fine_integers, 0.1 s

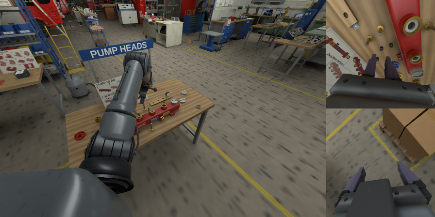R 349 -219 853, 48 0 -88, 0 -100 0, 94. L 46 854 979, -22 2 -97, -11 -99 0, 26. Base. Head 86 43. Camera 166 83 1609, 5 73 -68, 100 -7 0
34867,-21927,85277,-30421,-13,-7694,9400,4602,85392,97904,-31049,1739,3554,2642,0,0,0,14989,7528

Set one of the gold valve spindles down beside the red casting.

34866,-21949,85279,-30425,-12,-7698,9400,7908,86270,94730,-31364,658,1385,2642,0,-6,0,14986,7530
